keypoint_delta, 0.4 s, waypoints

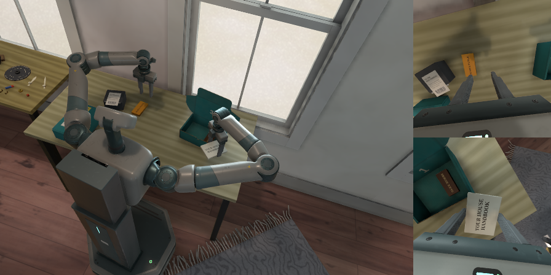R 178 1254 944, 0 100 -1, 46 -1 -89, 94. L -243 1215 1300, 0 100 0, 93 0 -36, 54. Base. Camera 2178, 8 77 63, 99 -11 0

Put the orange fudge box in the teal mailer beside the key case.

R500500500502500496498500504 L478534513531500487470500513
